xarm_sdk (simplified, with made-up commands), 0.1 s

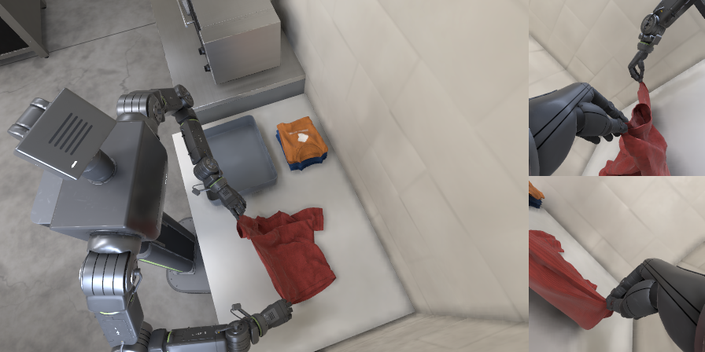R 455 -282 148, 37 20 -91, 80 43 42, 0, tips 13 37 104, 17 42 105, 3 41 107, -10 38 103, -23 40 92. L 298 12 191, 34 -41 -85, -54 65 -53, 0, tips 14 -38 105, 19 -45 106, 2 -39 106, -10 -38 102, -23 -40 91. Base. Camera 441 -277 1208, -4 40 -92, 100 -1 -5
right.set_servo_cartesian([454.6, -281.5, 147.6, 155.2, 0.2, 118.1])
right.set_gripper_position(0)
right.move_thumb(12.7, 37.0, 104.2)
right.move_index(17.0, 42.1, 105.4)
right.move_middle(3.1, 41.3, 106.9)
right.move_ring(-10.3, 38.4, 102.6)
right.move_little(-22.7, 40.0, 91.9)
left.set_servo_cartesian([298.1, 12.3, 191.4, -148.0, 0.1, -140.4])
left.set_gripper_position(0)
left.move_thumb(13.6, -38.4, 104.9)
left.move_index(19.3, -44.9, 106.3)
left.move_middle(2.0, -38.6, 105.6)
left.move_ring(-10.3, -38.1, 102.2)
left.move_little(-23.5, -39.8, 91.3)
base.move(0.0, 0.0, 0.0)

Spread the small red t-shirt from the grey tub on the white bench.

right.set_servo_cartesian([435.6, -291.6, 126.7, 157.3, 0.1, 117.6])
right.set_gripper_position(3)
right.move_thumb(15.0, 59.1, 93.5)
right.move_index(16.3, 27.3, 98.6)
right.move_middle(3.8, 32.0, 102.0)
right.move_ring(-10.3, 38.8, 102.6)
right.move_little(-23.1, 40.2, 91.8)
left.set_servo_cartesian([279.7, 2.7, 171.9, -148.5, 0.3, -139.4])
left.move_thumb(15.9, -63.6, 93.1)
left.move_index(16.5, -27.7, 98.6)
left.move_middle(3.8, -31.8, 101.6)
left.move_ring(-10.3, -37.6, 102.2)
left.move_little(-23.4, -40.6, 91.3)
base.move(0.0, -0.1, 0.0)
